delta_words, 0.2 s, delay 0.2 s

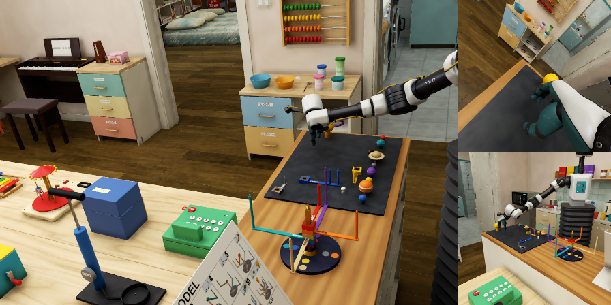R 258 830 1616, 0 100 0, 35 0 94, 51, tips 15 14 124, 23 80 126, 6 79 125, -10 40 66, -21 39 60. Base. Camera 894, -6 46 88, 99 13 0

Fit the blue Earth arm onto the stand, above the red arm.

R left 44 up 6 near 15 ccw 29 tipleft 1 open 1t500499500i500500500m500500500r500500500l500500500 B500500500
